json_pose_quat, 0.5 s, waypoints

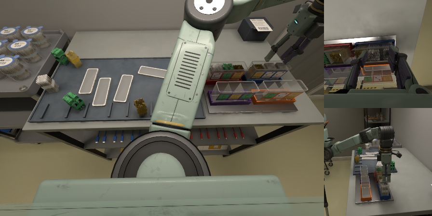R 621 -449 116, 1 0 -100, -7 -100 0, 55. Base. Head -1 60. Camera 223 -2 433, 50 -1 -87, -2 -100 0
{"arm": {"position": [0.621, -0.449, 0.116], "rotation": [0.001, 0.999, -0.036, 0.003], "gripper": 0.055}, "base": [0.000, 0.000, 0.000], "head": [-0.019, 1.046]}

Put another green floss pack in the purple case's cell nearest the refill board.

{"arm": {"position": [0.658, -0.338, 0.120], "rotation": [-0.003, 0.950, -0.313, 0.000]}}
